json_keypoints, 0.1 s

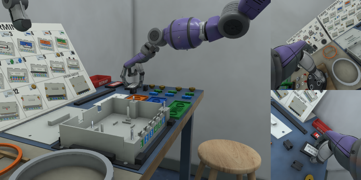R 583 -364 15, 0 0 -100, 99 14 0, 41, tips 15 17 125, 24 73 126, 6 73 125, -10 40 63. L 411 353 255, 0 0 -100, -100 0 0, 96, tips 15 12 123, 21 -106 124, 4 -106 125, -13 -107 122. Base. Camera 153 520 245, 41 -87 -25, -90 -43 -1
{"right": {"points": [583.4, -363.7, 134.9, 553.3, -368.2, 14.9, 613.7, -359.8, 14.9], "thumb": [15.2, 16.9, 124.8], "index": [23.6, 72.8, 125.7], "middle": [6.0, 72.9, 125.3], "ring": [-10.2, 40.4, 63.4]}, "left": {"points": [411.3, 352.9, 374.7, 353.3, 353.0, 254.8, 469.3, 352.9, 254.7], "thumb": [15.0, 12.0, 123.1], "index": [21.1, -105.7, 124.2], "middle": [3.9, -106.2, 125.3], "ring": [-12.6, -106.9, 121.5]}, "base": [0.0, 0.0, 0.000]}

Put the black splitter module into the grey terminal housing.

{"right": {"points": [583.2, -362.3, 149.9, 560.3, -365.9, 29.9, 605.7, -359.5, 29.8], "thumb": [15.3, 27.9, 122.8], "index": [23.6, 65.8, 124.7], "middle": [6.0, 68.5, 124.3], "ring": [-10.2, 40.4, 60.4]}, "left": {"points": [411.5, 352.7, 375.0, 353.5, 352.9, 255.0, 469.5, 352.8, 255.0]}, "base": [-0.2, 0.1, 0.000]}
